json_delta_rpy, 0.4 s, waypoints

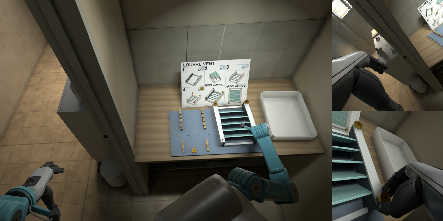R 163 -645 96, 1 0 -100, -6 -100 0, 22, tips 14 28 124, 21 65 125, 4 64 125. L 435 217 578, 0 0 -100, -82 57 0, 96, tips 15 12 123, 21 -106 124, 4 -106 125. Base. Camera 73 108 1216, 43 -38 -82, -71 -70 -4

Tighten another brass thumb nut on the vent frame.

{"right": {"position": {"x": -1.4, "y": 1.3, "z": -0.5}, "rotation": {"roll": 0.2, "pitch": 0.5, "yaw": 49.2}, "grip": 0.26, "thumb": {"thumb_x": 0.8, "thumb_y": -1.1, "thumb_z": -1.0}, "index": {"index_x": 0.1, "index_y": 1.2, "index_z": 0.1}, "middle": {"middle_x": 0.0, "middle_y": 2.0, "middle_z": 0.0}}, "left": {"position": {"x": -1.2, "y": 0.4, "z": 0.3}, "rotation": {"roll": 0.3, "pitch": -0.3, "yaw": 0.2}}, "base": {"forward": -0.1, "left": -0.1, "turn_left": 0.0}}
